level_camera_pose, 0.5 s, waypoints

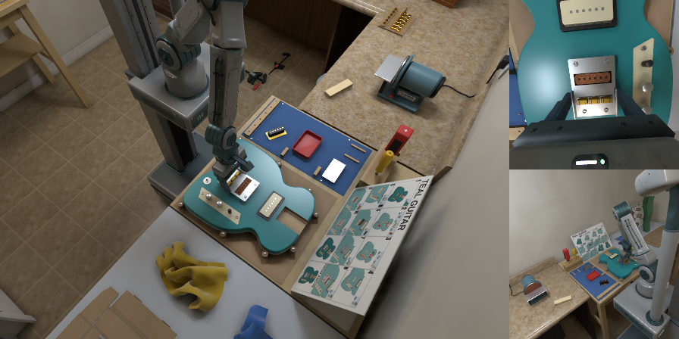R -54 918 482, 14 99 -9, -58 0 -81, 83. Base. Camera 988, 1 87 49, 100 -1 0
R487730371514599491442500419083 B500500500

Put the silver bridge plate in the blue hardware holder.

R487729370513599491442500419073
